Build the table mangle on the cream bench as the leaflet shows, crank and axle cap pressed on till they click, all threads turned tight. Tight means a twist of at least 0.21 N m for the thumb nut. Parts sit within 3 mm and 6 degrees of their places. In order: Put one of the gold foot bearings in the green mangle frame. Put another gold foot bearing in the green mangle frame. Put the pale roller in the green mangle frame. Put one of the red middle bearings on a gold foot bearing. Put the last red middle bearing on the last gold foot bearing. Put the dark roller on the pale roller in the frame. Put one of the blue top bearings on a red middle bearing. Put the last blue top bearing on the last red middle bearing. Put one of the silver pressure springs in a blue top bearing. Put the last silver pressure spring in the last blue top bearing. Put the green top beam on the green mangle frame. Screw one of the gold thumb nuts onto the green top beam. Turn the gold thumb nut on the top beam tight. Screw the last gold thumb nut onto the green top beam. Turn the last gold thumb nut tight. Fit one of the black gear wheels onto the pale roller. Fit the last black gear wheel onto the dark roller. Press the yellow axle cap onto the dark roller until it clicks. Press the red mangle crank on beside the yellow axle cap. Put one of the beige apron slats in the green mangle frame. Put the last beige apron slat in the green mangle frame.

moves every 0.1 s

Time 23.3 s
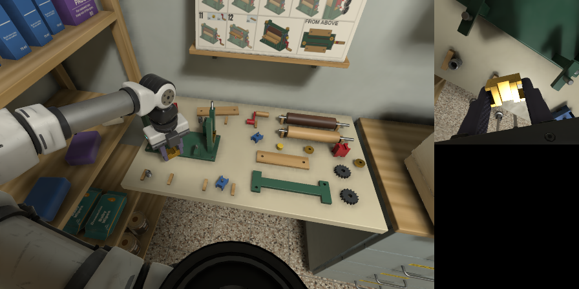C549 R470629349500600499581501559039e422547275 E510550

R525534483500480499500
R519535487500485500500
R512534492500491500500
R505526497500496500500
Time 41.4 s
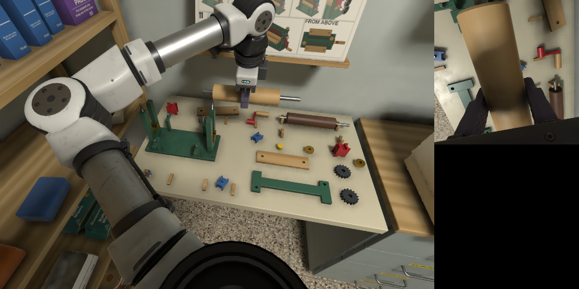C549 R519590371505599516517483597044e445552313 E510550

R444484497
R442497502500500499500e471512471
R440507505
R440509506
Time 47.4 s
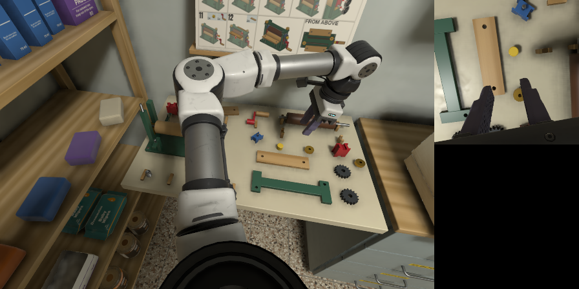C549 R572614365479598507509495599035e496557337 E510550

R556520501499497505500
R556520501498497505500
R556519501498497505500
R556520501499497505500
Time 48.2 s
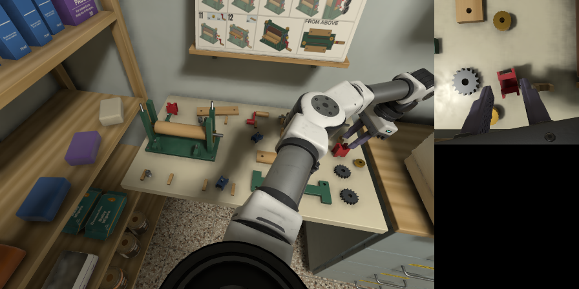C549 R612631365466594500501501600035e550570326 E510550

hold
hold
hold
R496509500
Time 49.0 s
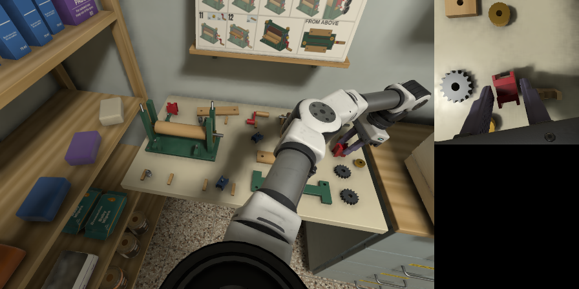C549 R610639365466594500501500600035e548574327 E510550

hold
hold
R500500500500499500465
hold
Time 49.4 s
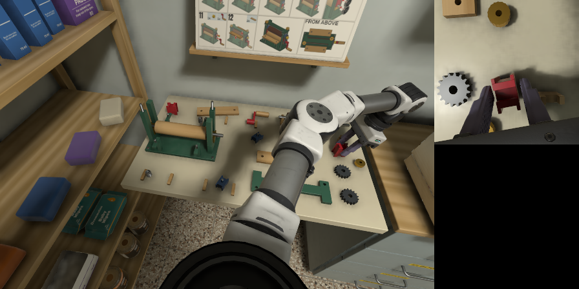C549 R609640365466594500501500600035e548574328 E510550

hold
hold
hold
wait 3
R498487500500501500500
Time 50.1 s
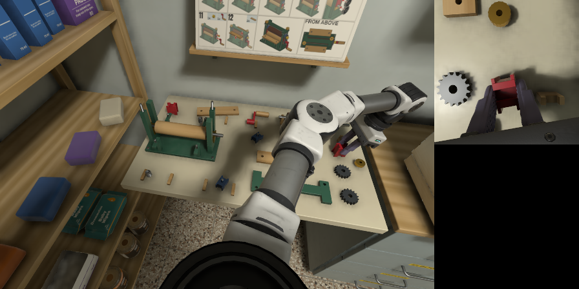C549 R609641365466594500500500600025e548574328 E510550

R494474501500503500500
R478468503500509499500
R461472504499515498500
R450476505498519497500
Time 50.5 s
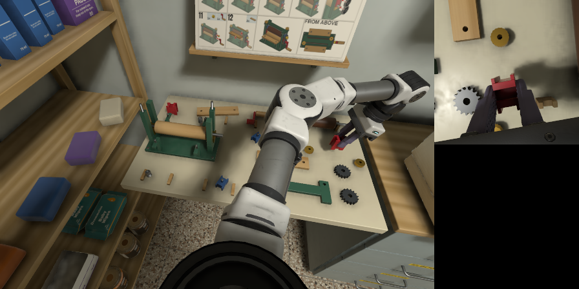C549 R601630366467594504512500599025e535567333 E510550

R448478505498520498500e433483515
R448479505498521498500
R448479505498521498500
R448479505498520498500
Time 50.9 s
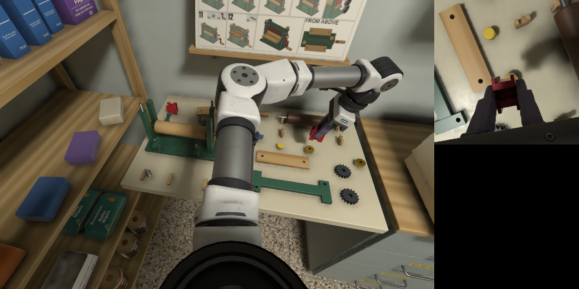C549 R580621369473596511540501592025e509559337 E510550

R448480505499520498500
R449480505499521498500
R449479505499521498500
R447478504498520498500
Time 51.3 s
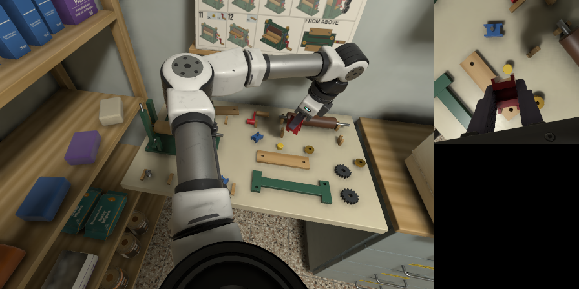C549 R560613371480597516564500577025e485553334 E510550

R446478503498519498500e442494480
R446477501499518498500
R446477499500517499500
R445476497500515499500
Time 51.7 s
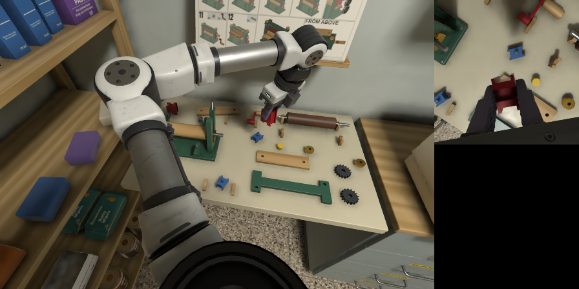C549 R538604371487597519582499558025e462551325 E510550

R445476496500514500500
R446476495500512500500
R448476494501512500500
R453479497502515500500e465504467
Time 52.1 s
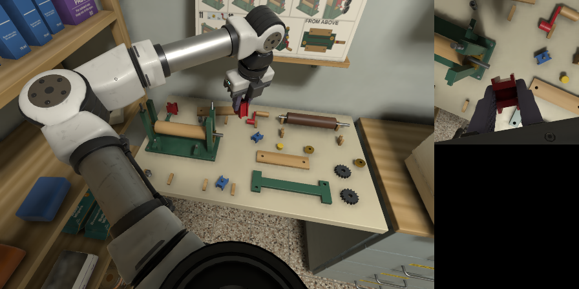C549 R516595369491597522591499542025e444549311 E510550

R460483500503519501500
R471488503503520501500
R479491505503520501500
R485495506503520501500
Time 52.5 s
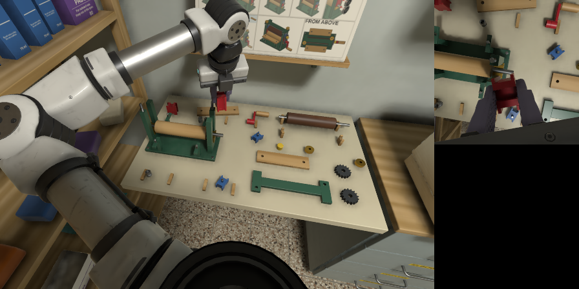C549 R504589370497596527599498516025e434552301 E510550

R487497507504521502500
R488503507504520502500
R490511507504519501500
R493521505503513500500
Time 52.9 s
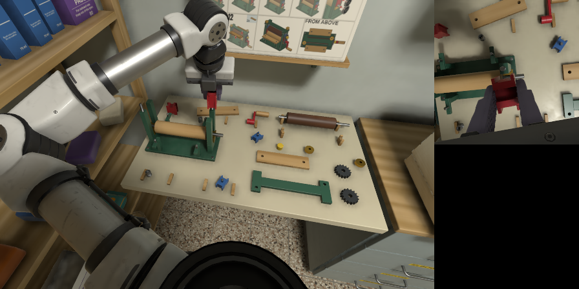C549 R499590373504595532599500488025e430557297 E510550

R496527502501508500500
R499520500
hold
hold
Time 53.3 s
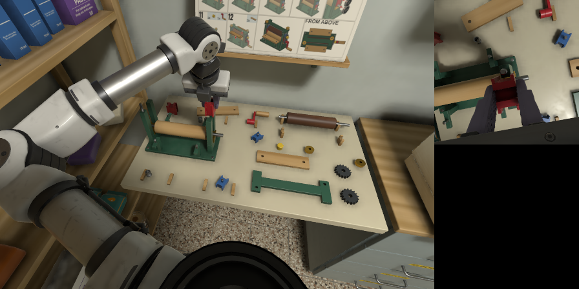C549 R498598374506594532598500481025e428562295 E510550

hold
R500500500
R500501500
R500504500501500500500
R500506500
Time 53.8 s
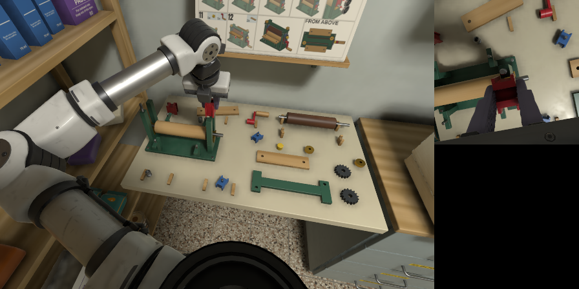C549 R498599374506594533598500481025e428562295 E510550

R500506500
R500504500
hold
hold
hold
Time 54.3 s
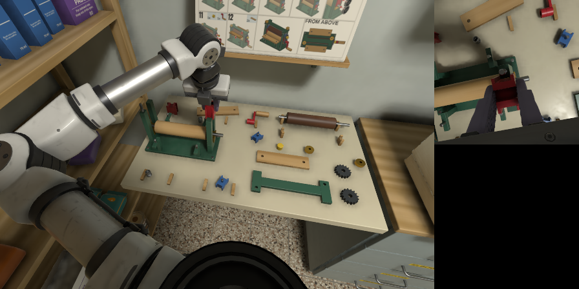C549 R498600374506594533598500481025e428563295 E510550

R500509500
R500520500
R501531500
R500535500
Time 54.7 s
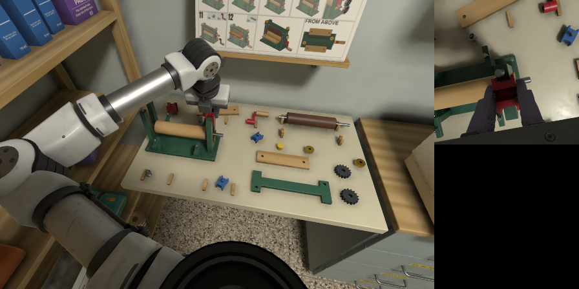C549 R498609374506594533598500481025e427567295 E510550

R500536499
R500533499
R500523500
R500513500499500500510
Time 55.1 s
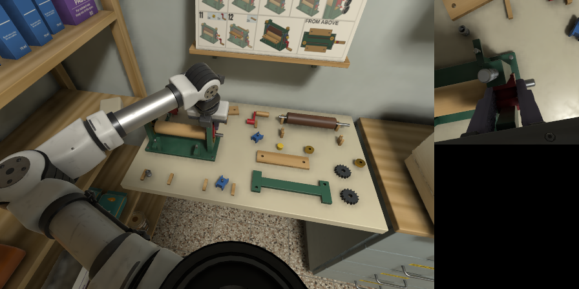C549 R498621374506594533598500481025e427573294 E510550

R500505500500500500506
hold
hold
hold
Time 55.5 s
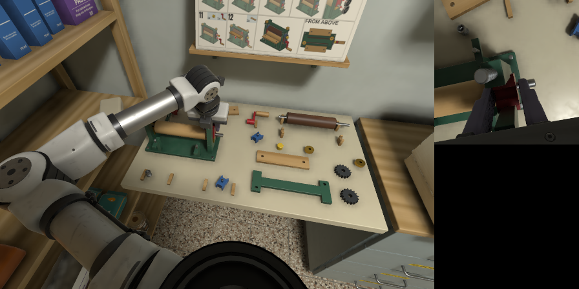C549 R498621374506594533598500481031e427574294 E510550

hold
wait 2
R500483500500500500504e500496502
R500466499
R500453496
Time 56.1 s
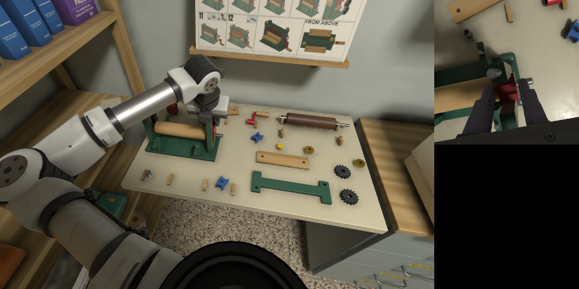C549 R498613373506594533598500481034e427572294 E510550

R497454494500501500500
R488464495498506502500
R478480499497512505500
R472495507496516507500
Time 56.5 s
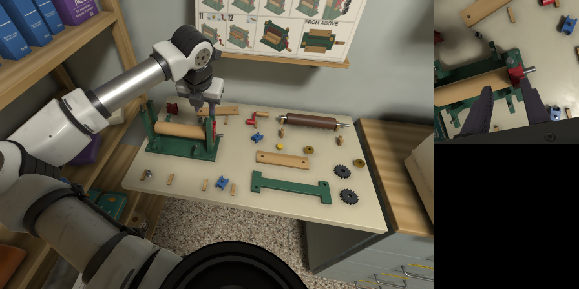C549 R492601372506595530595504471035e426564292 E510550

R469504513496518508500
R469508516495519508500
R468509517495519508500
R469509517496518508500
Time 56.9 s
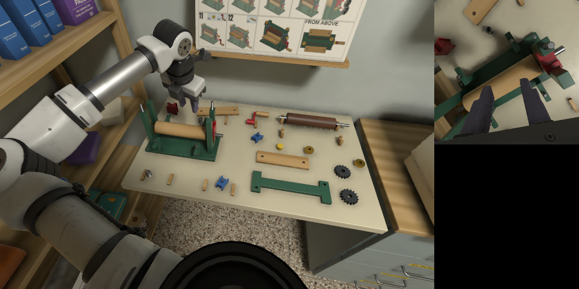C549 R480604379502597523584510447035e426564293 E510550

R469509517496518508500
R471510518496519508500
R472510520496519508500
R474512521495519508500
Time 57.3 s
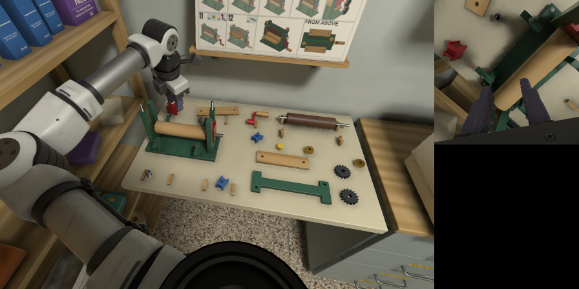C549 R468608386497599517566515426035e428564296 E510550

R477512523495519507500
R480515525495519507500
R483516527495519507500
R487518529495520506500
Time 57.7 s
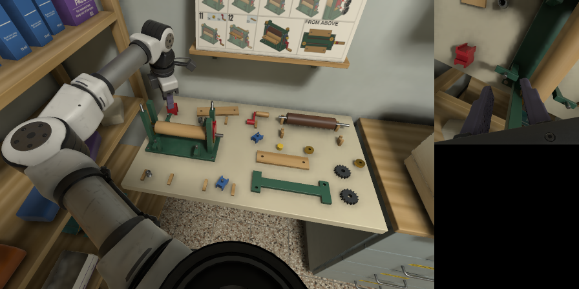C549 R460613397492599511543513410035e434564304 E510550

R490519531494520506500
R493521533494519505500
R495522535494519505500
R496523536494519505500
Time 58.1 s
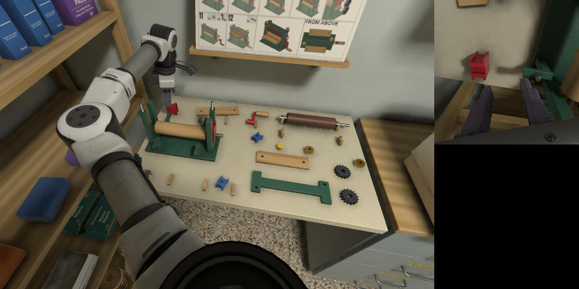C549 R457622410488599505516507402035e446567317 E510550

R497523536494519505500
R498525531495516505500
R497525524496512504500
R497517514498507502500
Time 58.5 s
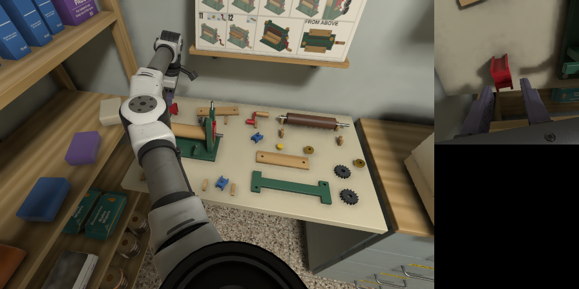C549 R456632421483599500496499400035e466572330 E510550

hold
R500500501
hold
hold
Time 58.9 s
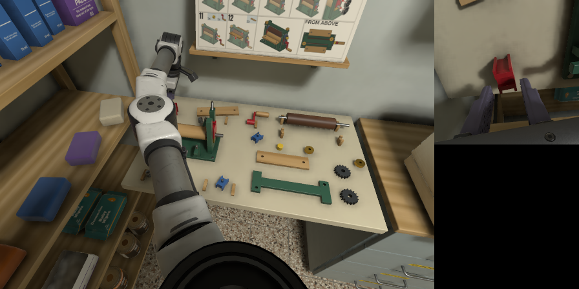C549 R456632422483599501495500400035e469573331 E510550

R498509501
R496518500
R496522500
R497518500
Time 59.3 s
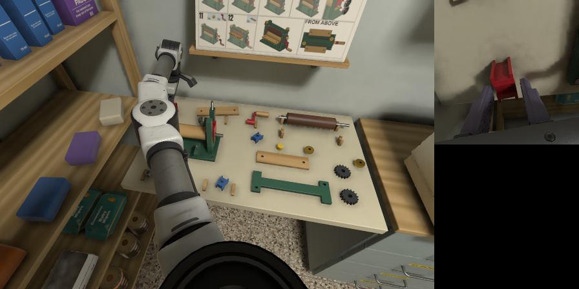C549 R455639422483599501495500400035e470576331 E510550

R499510501
hold
hold
R500500500500501500465
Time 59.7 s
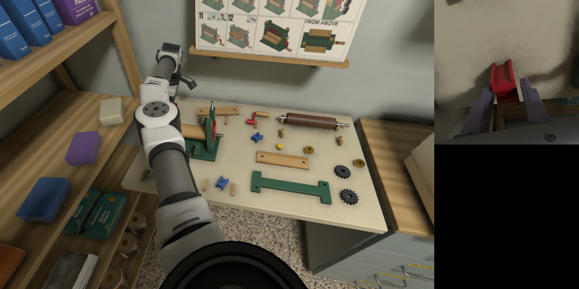C549 R455640422483599501495500400035e470577332 E510550

hold
hold
hold
hold
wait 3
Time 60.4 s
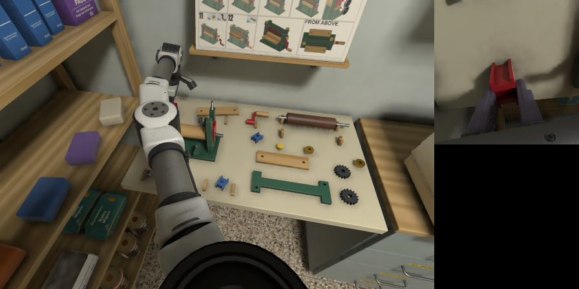C549 R455640422483599501494500400025e470577332 E510550

R500486499500498500500
R500473497500496500500
R498466492500490499500
R496471487500484499500
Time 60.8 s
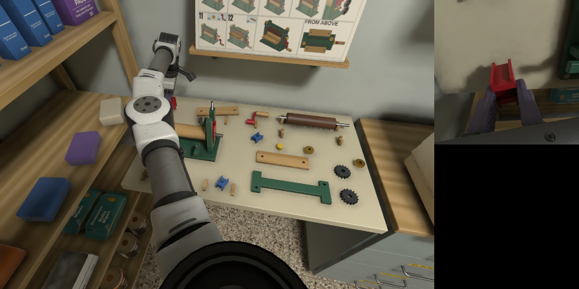C549 R454631420483599499503500400025e467573331 E510550

R495476484500479499500
R496478484500479499500
R496479484500479499500
R497479484500479499500
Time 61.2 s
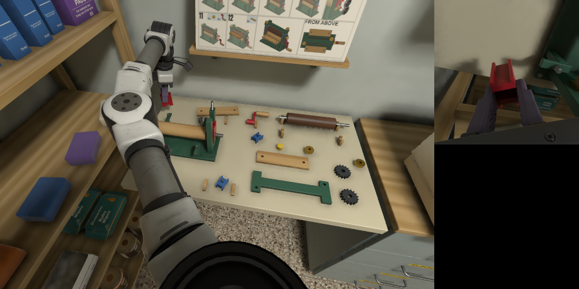C549 R453622414485599495532500405025e460568327 E510550

R496480484500479499500
R496479484500479499500
R497477484500479499500
R498475485500480499500
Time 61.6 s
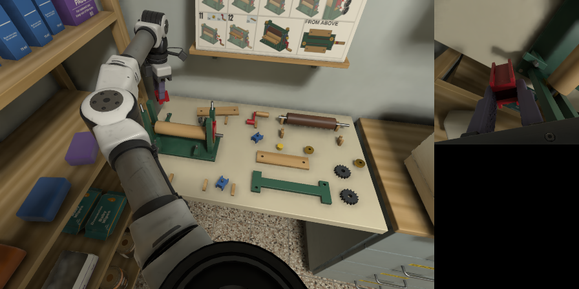C549 R451613407488599491558500419025e455564323 E510550

R500467488500481499500
R502458490500482499500
R504452490500483500500
R503453486500484500500
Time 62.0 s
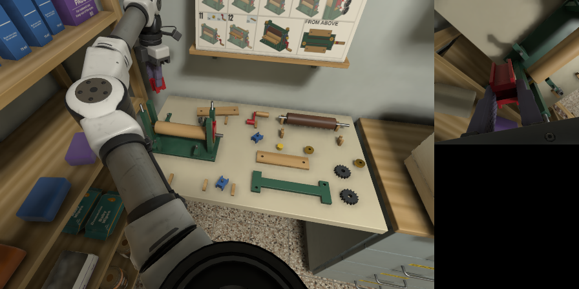C549 R452597403491599489577500436025e453556321 E510550

R499466480499483500500e491479487
R493480473499481500500e480484479
R490491469498479501500e477485475
R490495468498479501500e477485473
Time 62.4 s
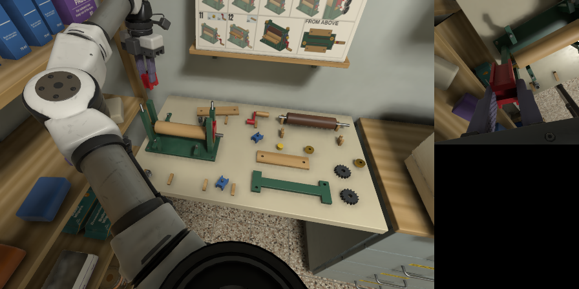C549 R449588392493599485591500459025e447548313 E510550

R490501469498480501500
R491509471499481500500
R493521479499486500500
R496527489499493500500
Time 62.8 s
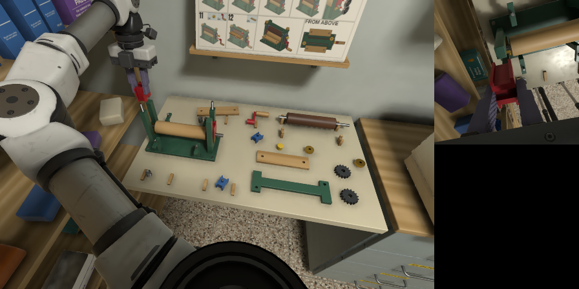C549 R446594382496598483598500480025e438547303 E510550

R499520496499498500500
R500508499
hold
R500499500
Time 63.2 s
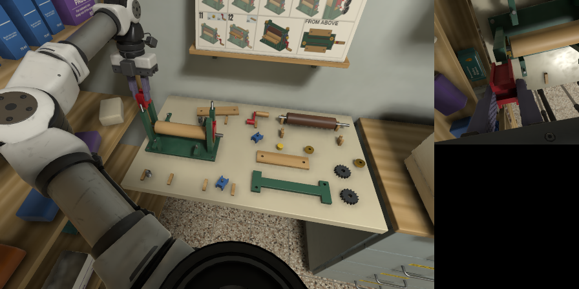C549 R446597381497598482598500481025e436549302 E510550

hold
R500502500
R500504500500499500500
R500506500
R500506500
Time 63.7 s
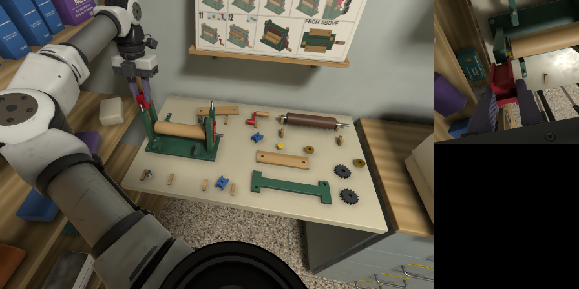C549 R446599381497598482598500482025e436550302 E510550

R500504500
hold
R500500500
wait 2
R500509500
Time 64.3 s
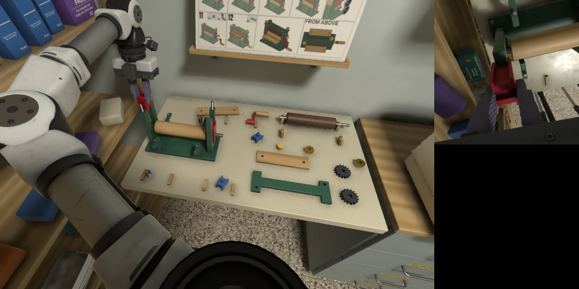C549 R446600381497598482598500482025e436550302 E510550

R500519500
R500530500
R500536500
R500537500
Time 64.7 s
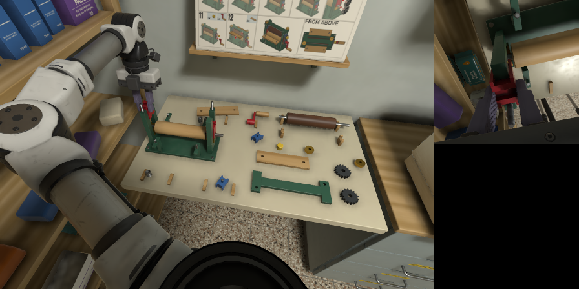C549 R446610381497598482598500482025e434555302 E510550

R500534500
R500523500
R500513500500501500510
R500504500500501500506
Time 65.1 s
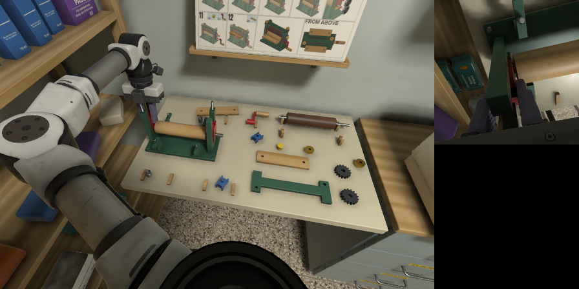C549 R446621381497598482598500481025e433560302 E510550

R500501500500500500500
hold
hold
hold
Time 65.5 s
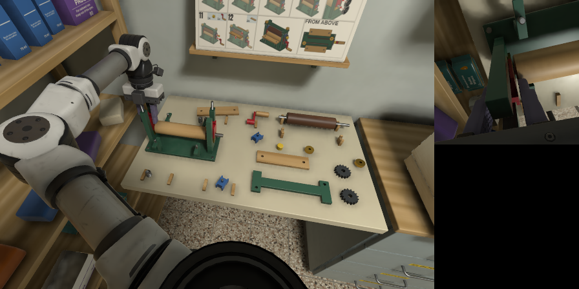C549 R446621381497598482598500481031e433560302 E510550

hold
hold
R500487501500500500524
R501474500
R500463492
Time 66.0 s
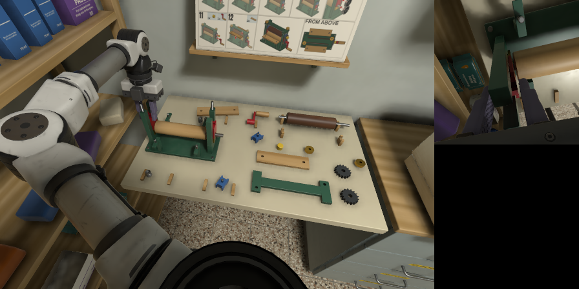C549 R446616382497598482598500481039e434558302 E510550

R498462480
R496471463
R497483449500501500500
R503492443500503500500
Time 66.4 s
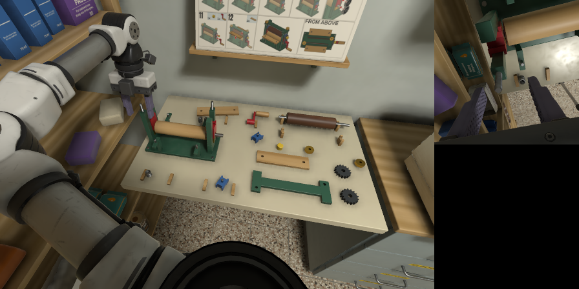C549 R445605368496598483598501481055e428551290 E510550

R515495446501507501500
R533498462502512502500
R548500479502517503500
R557501494502520503500
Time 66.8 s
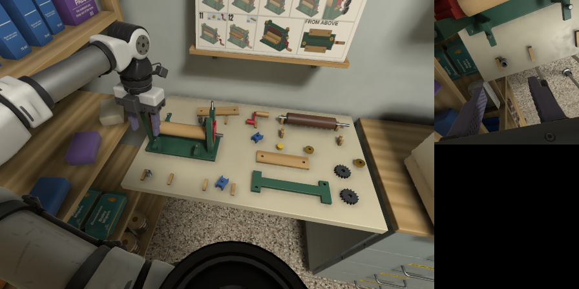C549 R456603352491599486594504466055e423547278 E510550

R560502501503520504500e511498525
R560501504503520504500
R560501504503520503500
R560501505503520503500
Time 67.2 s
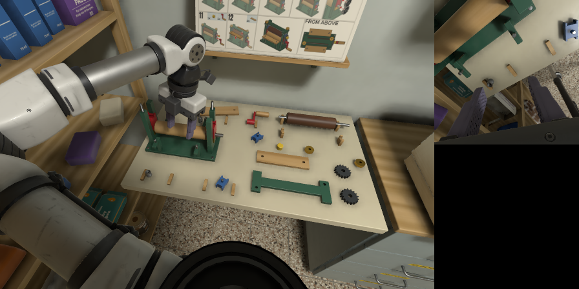C549 R479604353482598494581511442055e429545289 E510550

R560502505503520503500
R560502505503520503500
R560502505504519503500
R560501504504519504500
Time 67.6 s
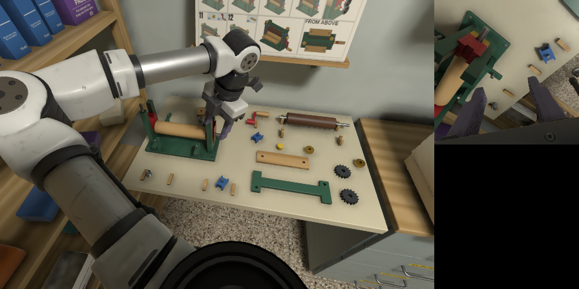C549 R504605355477597504561518423055e440543304 E510550

R560501504504520504500
R560501505503520504500
R560501505503520503500
R560501505503520503500
